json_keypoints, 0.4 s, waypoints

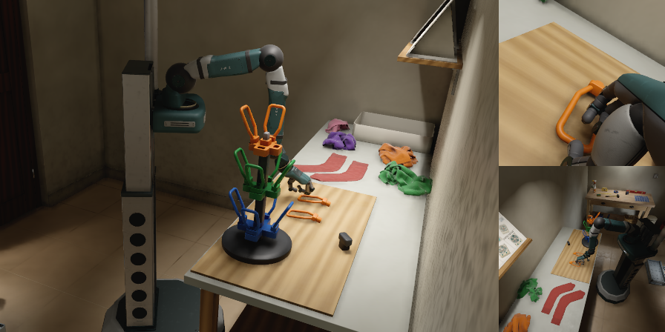R 557 -63 881, 13 23 -96, 87 -50 0, 15, tips 17 26 107, 17 68 108, 6 44 74. Base. Camera 64 -1761 1727, 14 91 -39, 99 -13 7
{"arm": {"points": [541.6, -90.4, 996.6, 541.9, -54.2, 880.8, 571.9, -71.3, 880.7], "thumb": [17.1, 26.0, 106.6], "index": [17.2, 67.6, 107.5], "middle": [6.0, 43.5, 74.2]}, "base": [0.0, 0.0, 0.000]}

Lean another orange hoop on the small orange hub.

{"arm": {"points": [540.2, -91.0, 982.7, 544.7, -56.9, 866.9, 568.4, -70.4, 867.1], "thumb": [18.1, 31.0, 106.6], "index": [18.2, 62.6, 107.5], "middle": [5.7, 43.9, 73.6]}}
